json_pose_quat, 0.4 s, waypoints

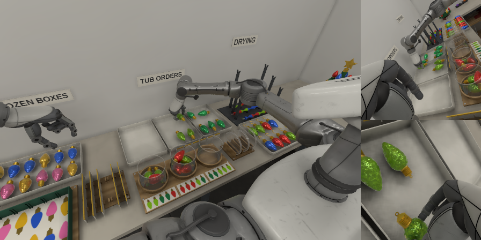R 774 -63 54, 27 -38 -88, -16 89 -44, 20, tips 15 26 134, 17 76 135, 7 47 69, -11 46 61. L 522 480 313, 6 -16 -99, -36 92 -17, 28, tips 14 -21 134, 17 -81 136, 7 -47 80, -11 -44 71. Base. Camera 31 328 685, 69 -37 -62, -46 -89 2
{"right": {"position": [0.774, -0.063, 0.054], "rotation": [0.117, -0.111, 0.964, -0.212], "gripper": 0.020, "thumb": [0.015, 0.026, 0.134], "index": [0.017, 0.076, 0.135], "middle": [0.007, 0.047, 0.069], "ring": [-0.011, 0.046, 0.061]}, "left": {"position": [0.522, 0.480, 0.313], "rotation": [0.015, -0.187, 0.979, -0.085], "gripper": 0.028, "thumb": [0.014, -0.021, 0.134], "index": [0.017, -0.081, 0.136], "middle": [0.007, -0.047, 0.080], "ring": [-0.011, -0.044, 0.071]}, "base": [0.000, 0.000, 0.000]}

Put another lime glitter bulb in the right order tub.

{"right": {"position": [0.730, -0.063, 0.154], "rotation": [0.089, -0.113, 0.976, -0.164], "gripper": 0.005, "thumb": [0.014, 0.038, 0.131], "index": [0.018, 0.064, 0.132], "middle": [0.007, 0.048, 0.068], "ring": [-0.011, 0.046, 0.060]}, "left": {"position": [0.521, 0.480, 0.314], "thumb": [0.013, -0.021, 0.134], "middle": [0.007, -0.047, 0.079]}}
